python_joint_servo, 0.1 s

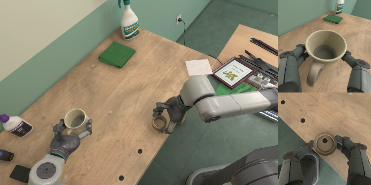R joints 60 -20 -82 83 47 -75 95, 362 380 55, 0 50 -87, 100 0 0, 52, tips 0 -34 145, 12 34 146, -12 36 146. L joints -7 28 66 88 -95 80 -157, 401 692 104, 86 -18 -47, -21 -98 0, 71, tips 0 46 145, 12 -42 147, -12 -42 147. Torso joints 214. Camera 94 457 726, 54 -2 -84, -16 -99 -7
right.servo_j([1.051, -0.353, -1.431, 1.455, 0.817, -1.307, 1.663])
right.gripper.move(0.052)
right.move_thumb(0.000, -0.034, 0.145)
right.move_index(0.012, 0.034, 0.146)
right.move_middle(-0.012, 0.036, 0.146)
left.servo_j([-0.131, 0.486, 1.147, 1.537, -1.659, 1.402, -2.748])
left.gripper.move(0.071)
left.move_thumb(0.000, 0.046, 0.145)
left.move_index(0.012, -0.042, 0.147)
left.move_middle(-0.012, -0.042, 0.147)
torso.move(0.214)

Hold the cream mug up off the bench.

right.servo_j([1.136, -0.356, -1.410, 1.421, 0.909, -1.287, 1.640])
right.gripper.move(0.037)
right.move_thumb(0.000, -0.019, 0.141)
right.move_index(0.012, 0.022, 0.144)
right.move_middle(-0.012, 0.023, 0.144)
left.servo_j([-0.158, 0.426, 1.116, 1.663, -1.657, 1.407, -2.711])
left.gripper.move(0.056)
left.move_thumb(0.000, 0.029, 0.144)
left.move_index(0.012, -0.029, 0.145)
left.move_middle(-0.012, -0.029, 0.145)
